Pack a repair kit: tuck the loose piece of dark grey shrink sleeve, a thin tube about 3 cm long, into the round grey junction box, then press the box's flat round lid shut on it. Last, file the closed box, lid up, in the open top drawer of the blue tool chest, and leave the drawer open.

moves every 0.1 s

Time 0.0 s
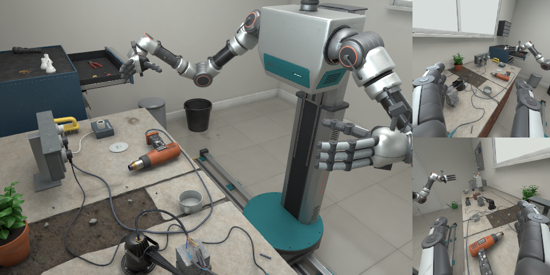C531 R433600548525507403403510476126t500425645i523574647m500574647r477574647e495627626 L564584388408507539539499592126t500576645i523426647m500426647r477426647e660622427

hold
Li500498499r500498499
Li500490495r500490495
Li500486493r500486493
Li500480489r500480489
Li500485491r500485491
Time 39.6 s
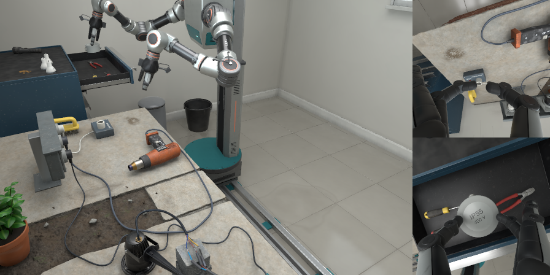C531 R324608727467594492474499597062t500456644i523585642m500536646r477585642e390604782 L427630582467594487519493402015t500517629i523398629m500485631r477398629e524607571

hold
hold
hold
hold
hold
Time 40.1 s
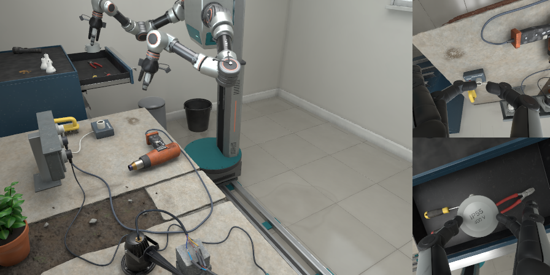C531 R324608727467594492474499597062t500456644i523585642m500536646r477585642e390604782 L427630582467594487519493402015t500517629i523398629m500485631r477398629e524607571

hold
hold
hold
hold
hold
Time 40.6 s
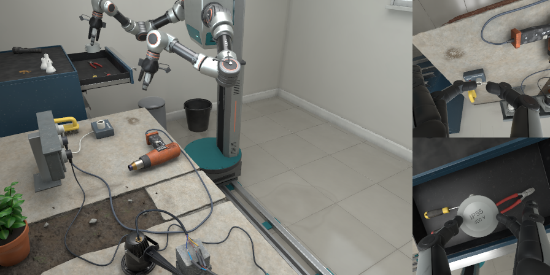C531 R324608727467594492474499597062t500456644i523585642m500536646r477585642e390604782 L427630582467594487519493402015t500517629i523398629m500485631r477398629e524607571

hold
hold
hold
hold
hold
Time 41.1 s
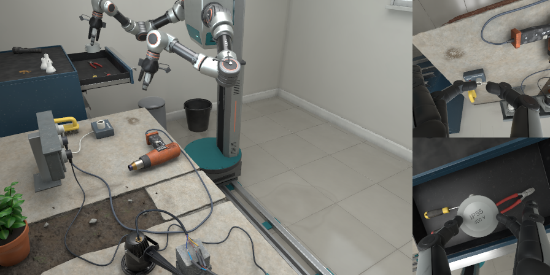C531 R324608727467594492474499597062t500456644i523585642m500536646r477585642e390604782 L427630582467594487519493402015t500517629i523398629m500485631r477398629e524607571

hold
hold
hold
hold
hold
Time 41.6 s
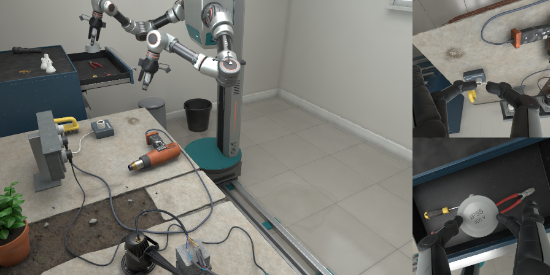C531 R324608727467594492474499597062t500456644i523585642m500536646r477585642e390604782 L427630582467594487519493402015t500517629i523398629m500485631r477398629e524607571

hold
hold
hold
hold
hold
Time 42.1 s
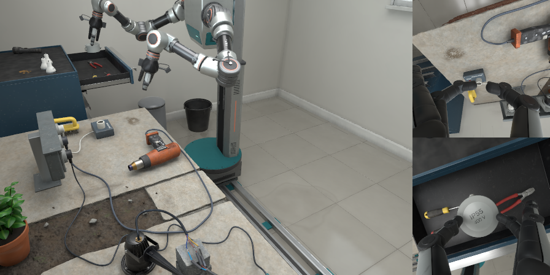C531 R324608727467594492474499597062t500456644i523585642m500536646r477585642e390604782 L427630582467594487519493402015t500517629i523398629m500485631r477398629e524607571

hold
hold
hold
hold
hold
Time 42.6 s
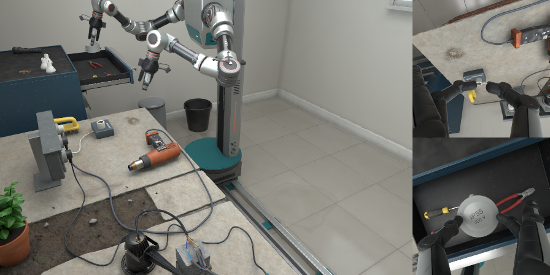C531 R324608727467594492474499597062t500456644i523585642m500536646r477585642e390604782 L427630582467594487519493402015t500517629i523398629m500485631r477398629e524607571

hold
hold
hold
hold
hold
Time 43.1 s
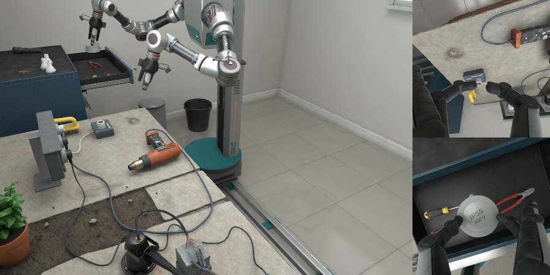C531 R324608727467594492474499597062t500456644i523585642m500536646r477585642e390604782 L427630582467594487519493402015t500517629i523398629m500485631r477398629e524607571

hold
hold
hold
hold
R495504500e498496505
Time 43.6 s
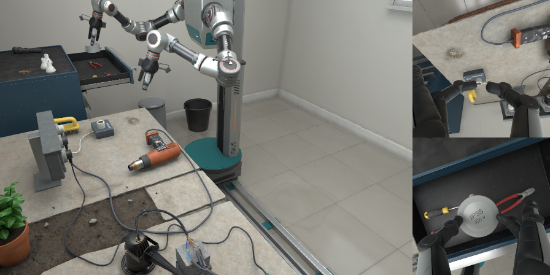C531 R324608727467594492474499597062t500456644i523585642m500536646r477585642e390604782 L427630582467594487519493402015t500517629i523398629m500485631r477398629e524607571

R489510500e497492509
R480518500e498494505
R473524500e498497498
R470530500e499499494
R470533500
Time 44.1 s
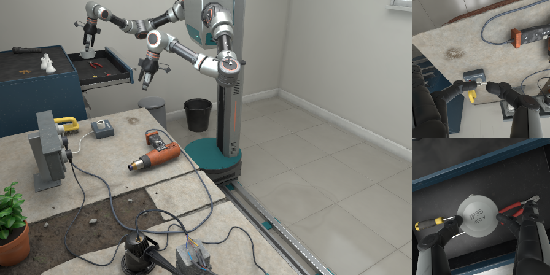C531 R313619727468594492474499597062t500456644i523585642m500536646r477585642e389601783 L427630582467594487519493402015t500517629i523398629m500485631r477398629e524607571

R477537500
R487539500
R494535500
R499528500
R500520500
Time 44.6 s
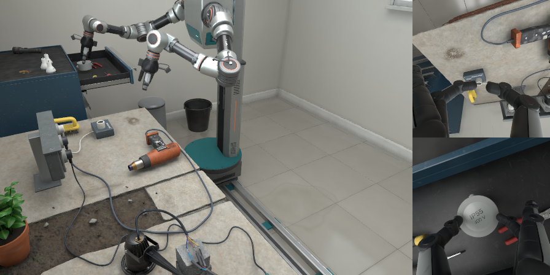C531 R306637727468594492474499597062t500456644i523585642m500536646r477585642e391606780 L427630582467594487519493402015t500517629i523398629m500485631r477398629e524607571

R500513499
R501506499
hold
hold
hold
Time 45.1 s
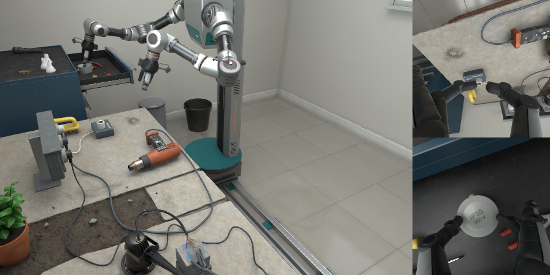C531 R306641727467594492474499597062t500456644i523585642m500536646r477585642e392607780 L427630582467594487519493402015t500517629i523398629m500485631r477398629e524607571

hold
hold
hold
R500501500
R500503500
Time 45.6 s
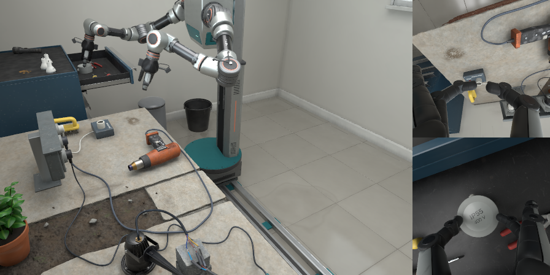C531 R306641727467594492474499597062t500456644i523585642m500536646r477585642e392607780 L427630582467594487519493402015t500517629i523398629m500485631r477398629e524607571

R500504500
R500504500
R500506500
R500508500
R500500500
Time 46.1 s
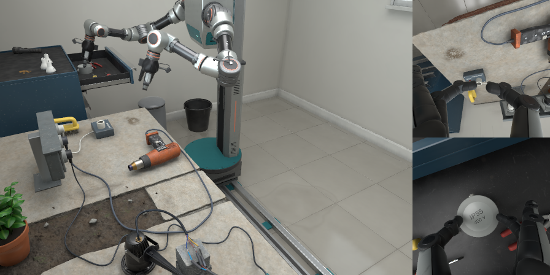C531 R306642727466594492474499597062t500456644i523585642m500536646r477585642e393608780 L427630582467594487519493402015t500517629i523398629m500485631r477398629e524606571

hold
hold
hold
hold
hold
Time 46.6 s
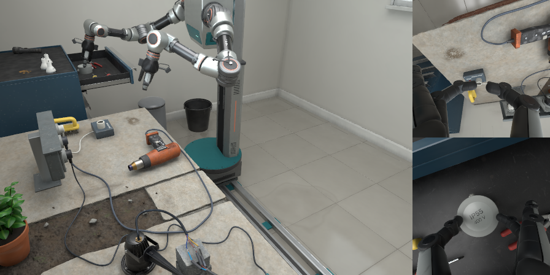C531 R306642727467594492474499597062t500456644i523585642m500536646r477585642e392608780 L427630582467594487519493402015t500517629i523398629m500485631r477398629e524607571

hold
Rt500507500i500504497m500490499r500504497
R499499501t500501500i500511492m500499500r500511492
Rt500495501i500515488m500510501r500515488
R500500500t500492500i500516488m500514500r500516488
Rt500491500m500514500
Rt500493500i500507494m500507500r500507494
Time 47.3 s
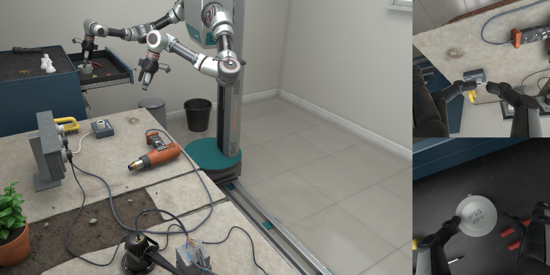C531 R306641727467594492474500597079t500450645i523599633m500547647r477599633e392608780 L427630582467594487519493402015t500517629i523398629m500485631r477398629e524607571

Rt500495500i500504496r500504496
Rt500496500i500502498r500502498
R500499500
R500498500t500499500
R500496500
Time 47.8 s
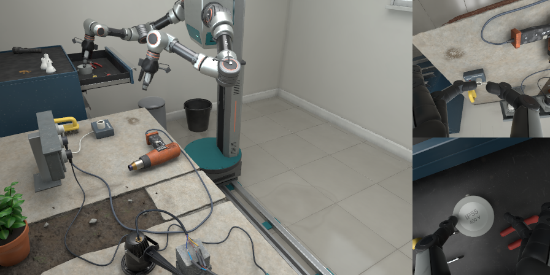C531 R306641727467594492474500597087t500446645i523603629m500550647r477603629e392608780 L427630582467594487519493402015t500517629i523398629m500485631r477398629e524607571

R500493500t500502500
R500487500t500502500
R500481500t500502500
R501472500
R503464501
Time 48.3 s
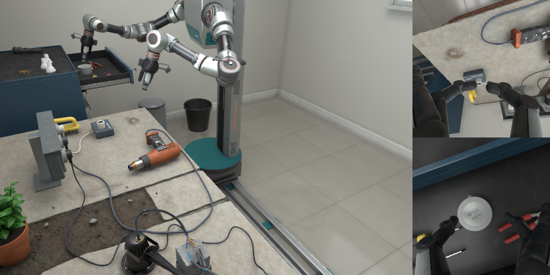C531 R306632727467594492474499597085t500447645i523603629m500550647r477603629e391604779 L427630582467594487519493402015t500517629i523398629m500485631r477398629e524607571

R510459503t500501500
R520457506e496491511
R530461509e499495519
R538466512e500493529
R540471513e500486539
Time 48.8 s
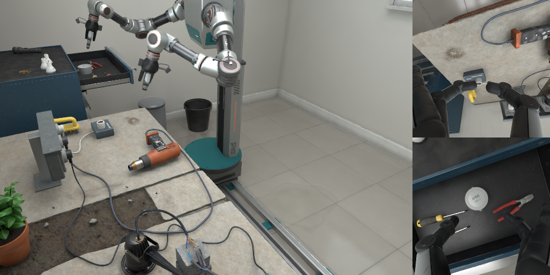C531 R316613730466594492474499597085t500448645i523603629m500550647r477603629e389600788 L427630582467594487519493402015t500517629i523398629m500485631r477398629e524607571

R538474512e499479539
R529480509e499480530
R519487506e499483521
R510494502e499489511
hold
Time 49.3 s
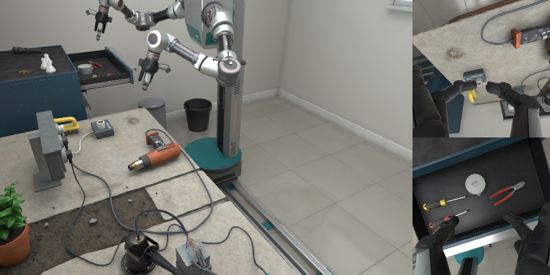C531 R332601734467594492474499597084t500448645i523603629m500550647r477603629e389592802 L427630582467594487519493402015t500517629i523398629m500485631r477398629e524607571

hold
hold
hold
hold
hold
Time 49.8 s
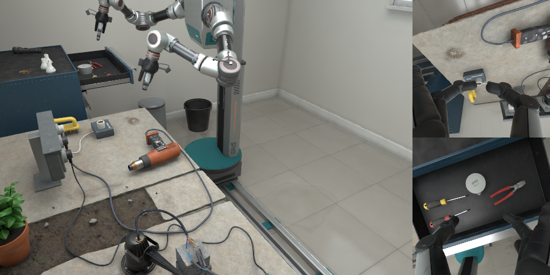C531 R332601734467594492474499597084t500448645i523603629m500550647r477603629e389591802 L427630582467594487519493402015t500517629i523398629m500485631r477398629e524607571

hold
hold
hold
hold
hold
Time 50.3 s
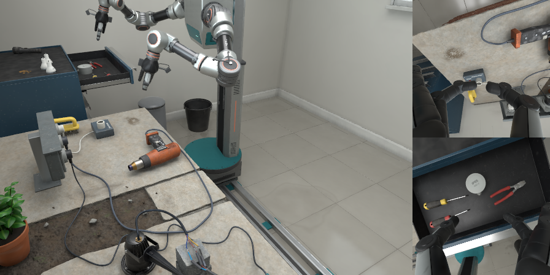C531 R332601734467594492474499597084t500448645i523603629m500550647r477603629e389591802 L427630582467594487519493402015t500517629i523398629m500485631r477398629e524607571

done
